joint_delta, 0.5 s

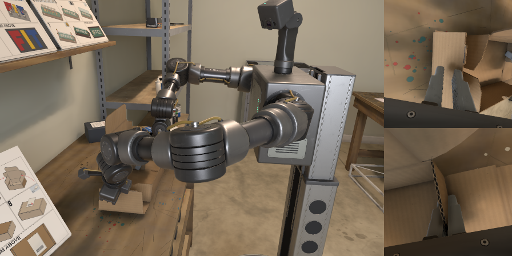R joints 96 4 -118 96 -63 -25 4, 582 -52 838, 48 0 -88, -3 -100 -1, 3. L joints 97 55 -110 98 -42 17 -48, 572 279 909, 21 -56 -80, -19 -83 52, 14. Torso joints 692. Base. Camera 289 1073 1437, 6 -94 -35, -100 -7 3

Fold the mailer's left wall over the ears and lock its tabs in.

R483490489480507498488497 L478475514557565409527558 T502 B500500500
